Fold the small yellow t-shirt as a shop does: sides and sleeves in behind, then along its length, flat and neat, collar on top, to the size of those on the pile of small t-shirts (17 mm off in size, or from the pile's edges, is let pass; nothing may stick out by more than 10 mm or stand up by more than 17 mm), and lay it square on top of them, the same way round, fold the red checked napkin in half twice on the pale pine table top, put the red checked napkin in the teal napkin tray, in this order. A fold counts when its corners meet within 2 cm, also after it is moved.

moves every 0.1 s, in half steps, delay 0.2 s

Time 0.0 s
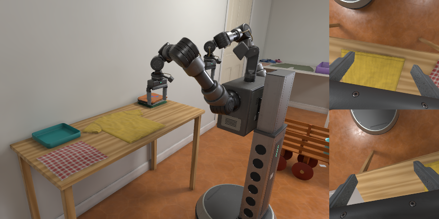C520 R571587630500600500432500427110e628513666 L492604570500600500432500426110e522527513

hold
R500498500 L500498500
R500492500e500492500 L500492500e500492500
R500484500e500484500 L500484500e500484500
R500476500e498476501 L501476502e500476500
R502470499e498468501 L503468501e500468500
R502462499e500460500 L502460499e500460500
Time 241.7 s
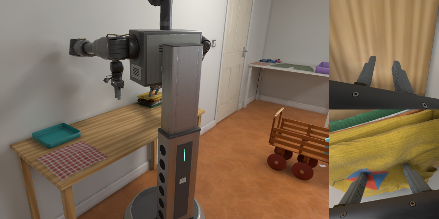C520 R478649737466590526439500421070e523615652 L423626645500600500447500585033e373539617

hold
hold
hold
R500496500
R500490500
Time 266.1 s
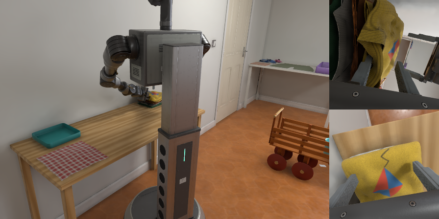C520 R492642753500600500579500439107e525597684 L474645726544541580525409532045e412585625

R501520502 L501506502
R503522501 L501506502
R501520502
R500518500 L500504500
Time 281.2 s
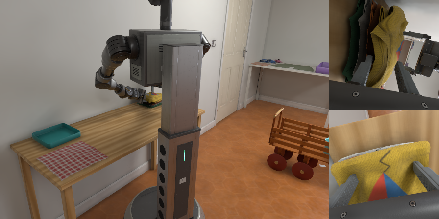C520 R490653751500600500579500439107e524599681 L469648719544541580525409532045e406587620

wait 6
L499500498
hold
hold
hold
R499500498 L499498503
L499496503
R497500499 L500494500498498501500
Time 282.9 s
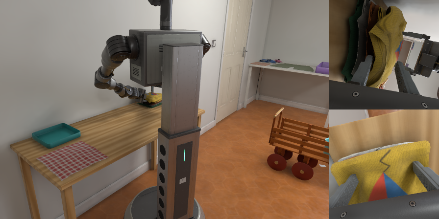C520 R489652750500600500579500439107e524599681 L468647719543542580525409534045e404585622

R496500497 L501488502496500505500
R496500497 L500488504496500505500
L500490504495500503500
R498500497 L502492503493500504500
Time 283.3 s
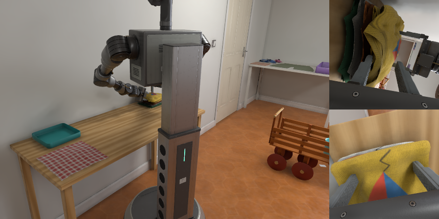C520 R489652750500600500579500439107e524600681 L468644720542545579528411536045e403582623

L503492505494500506500
R496500497 L506494506494500506500
L505498504493500504500
R496500497 L504500507495500503500
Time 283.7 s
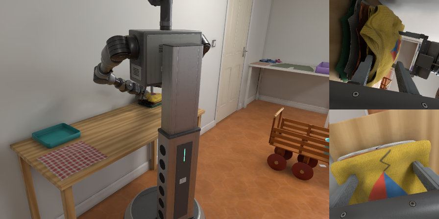C520 R488652750500600500579500439107e524600680 L469643721541549577531413540045e403579625

L504500507495500503500
R498500497 L507502508495500503500
R498500497 L505500509496500505500
L505502509
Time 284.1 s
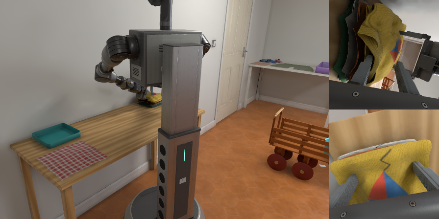C520 R488652749500600500579500439107e524600680 L470643722540553575532416543045e405577627

L507500508497500502500
R497500499 L505502504
L502502503498500501500
hold
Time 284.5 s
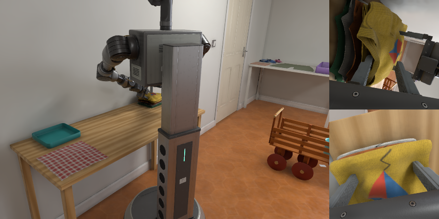C520 R488652749500600500579500439107e524600680 L471643724539556573534418545045e408576629

R499500498
L500500500
hold
hold
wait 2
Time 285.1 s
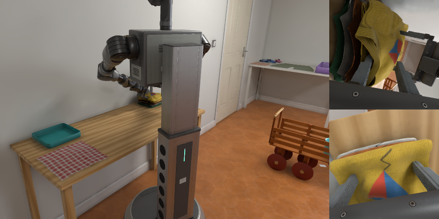C520 R487652749500600500579500439107e524600680 L471643724538557573534418546045e408576630

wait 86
L501500502
L504498503
L505498504498500501500
L506500506
L507500508499500503500
L508500510499500503500
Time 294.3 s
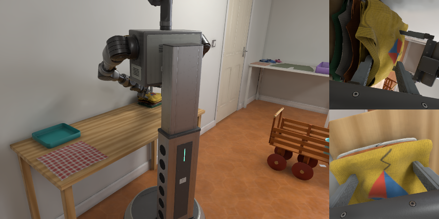C520 R487652749500600500579500439107e524600680 L472643725538557573535418546045e409576630

L505498509497500504500
L504500507497500502500
hold
L502502503498500501500
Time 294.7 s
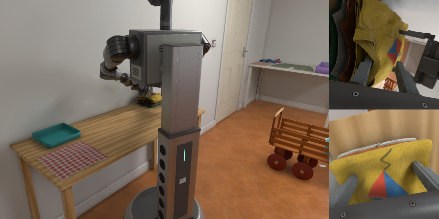C520 R487652749500600500579500439107e524600680 L473643727537559572536420547045e412575632

L501508502
L501512502497500502500
L500514500
L502512499
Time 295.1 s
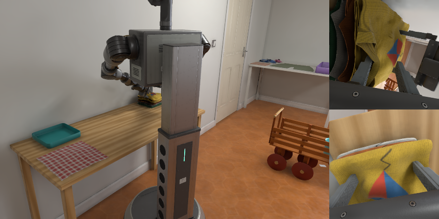C520 R487652749500600500579500439107e524600680 L474645727537560571537421549045e414575633

L501512497
L499512498
L499510498
hold
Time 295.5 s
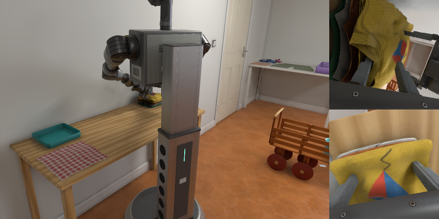C520 R487652749500600500579500439107e524600680 L474647727536561570537421549045e415576632

L500504500
hold
hold
hold
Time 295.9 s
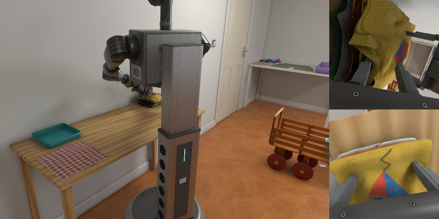C520 R487652749500600500579500439107e524600680 L474648727536561570537421549045e415577632

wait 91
L499502498
L499504498
L496506497
L496506497
L496506497
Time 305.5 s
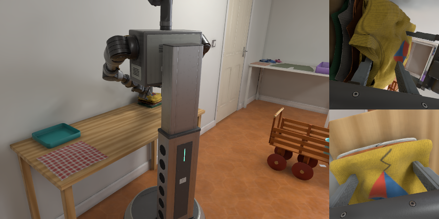C520 R487652749500600500579500439107e524600680 L474649727536561570537421549045e415577632

L498504497
L497504495
L497504495
L495506496
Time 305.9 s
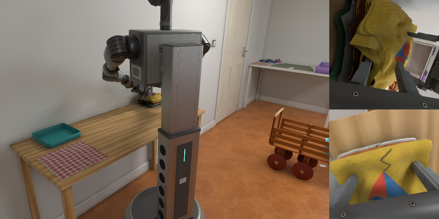C520 R487652749500600500579500439107e524600680 L473649726536561570537421549044e415578631

L495506496
L494506494
L494504494
L493506492
